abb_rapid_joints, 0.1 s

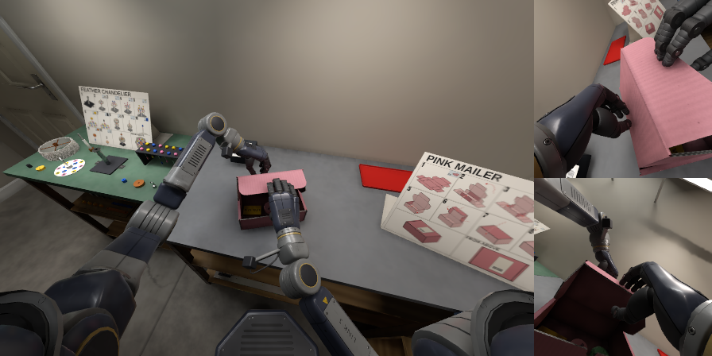R joints -14 -15 -28 121 -78 -32 65, 443 -16 991, 84 14 -53, 52 8 85, 45, tips 15 17 124, 21 77 126, 4 78 125, -12 77 122, -27 79 109. L joints 13 62 -40 59 72 -88 -45, 569 27 948, -12 -9 -99, -24 97 -6, 8, tips 15 -35 125, 21 -58 125, 4 -59 125, -12 -59 121, -28 -61 109. Torso joints 562. Base. Head 0 47. Camera 113 0 1423, 68 0 -73, 0 -100 0
T_ROB_R: MoveAbsJ [-14.2,-15.1,-27.6,120.7,-78.3,-31.6,65.5], vmax, fine, tool0;
T_ROB_R: g_MoveTo 45.2;
T_ROB_R: Set_thumb [14.9,17.2,124.4];
T_ROB_R: Set_index [21.0,77.3,125.5];
T_ROB_R: Set_middle [3.8,77.5,125.3];
T_ROB_R: Set_ring [-12.3,76.8,121.9];
T_ROB_R: Set_little [-27.2,78.8,109.2];
T_ROB_L: MoveAbsJ [12.6,61.7,-39.5,59.3,72.5,-88.4,-44.8], vmax, fine, tool0;
T_ROB_L: g_MoveTo 8.4;
T_ROB_L: Set_thumb [15.1,-35.0,124.5];
T_ROB_L: Set_index [21.0,-58.1,125.4];
T_ROB_L: Set_middle [4.0,-58.7,124.8];
T_ROB_L: Set_ring [-12.4,-59.0,121.5];
T_ROB_L: Set_little [-27.8,-61.1,109.0];
Set_torso [562.3];
Set_base [0.0,0.0,0.0];
Set_head [0.0,47.0];

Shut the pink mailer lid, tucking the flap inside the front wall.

T_ROB_R: MoveAbsJ [-15.2,-19.9,-26.8,119.0,-89.8,-30.1,76.9], vmax, fine, tool0;
T_ROB_R: g_MoveTo 44.1;
T_ROB_R: Set_thumb [15.0,18.0,124.4];
T_ROB_R: Set_index [21.0,76.4,125.5];
T_ROB_R: Set_middle [3.8,75.9,125.3];
T_ROB_R: Set_ring [-12.3,76.9,121.9];
T_ROB_R: Set_little [-27.2,79.1,109.2];
T_ROB_L: MoveAbsJ [13.8,59.1,-40.0,65.0,70.2,-87.2,-39.1], vmax, fine, tool0;
T_ROB_L: g_MoveTo 9.2;
T_ROB_L: Set_thumb [15.2,-35.1,124.9];
T_ROB_L: Set_index [20.5,-58.3,125.4];
T_ROB_L: Set_middle [3.9,-58.3,124.5];
T_ROB_L: Set_ring [-12.4,-58.9,121.5];
T_ROB_L: Set_little [-27.7,-60.8,109.0];
Set_base [-0.2,-0.1,0.0];
